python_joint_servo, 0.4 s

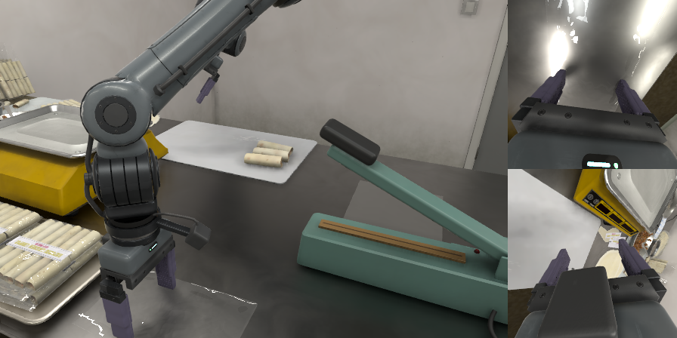R joints 5 22 -51 130 -60 -105 28, 311 -60 175, 57 -5 -82, 82 -7 57, 94. L joints 65 47 -106 46 -52 10 52, 495 527 13, 0 0 -100, 68 74 0, 94. Torso joints 618. Base. Camera 502 975 433, -32 -84 -43, -94 35 1
right.servo_j([0.080, 0.384, -0.896, 2.274, -1.049, -1.828, 0.486])
right.gripper.move(0.094)
left.servo_j([1.126, 0.816, -1.853, 0.797, -0.916, 0.177, 0.915])
left.gripper.move(0.094)
torso.move(0.618)
base.move(0.000, 0.000, 0.000)

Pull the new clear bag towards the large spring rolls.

right.servo_j([0.080, 0.385, -0.896, 2.275, -1.049, -1.828, 0.486])
left.servo_j([1.138, 0.943, -1.882, 1.076, -0.868, 0.068, 0.772])
